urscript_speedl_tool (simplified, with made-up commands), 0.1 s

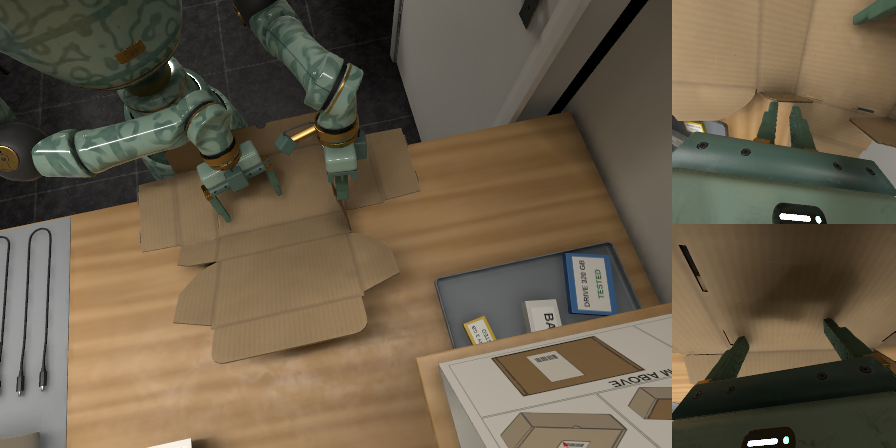R -217 760 318, 18 93 -33, 88 0 48, 105. L -30 680 309, 1 95 -32, -12 32 94, 18. Base. Camera 1578, -6 94 33, 100 6 0

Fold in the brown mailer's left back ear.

right: speedl(in_tool([-0.006, -0.002, -0.087, 0.02, -0.01, -0.04]), a=5)
right: rq_move(80)
left: speedl(in_tool([-0.003, 0.080, -0.090, -0.27, -0.14, 0.17]), a=5)
left: rq_move(183)
set_base([0.000, 0.000, 0.00])
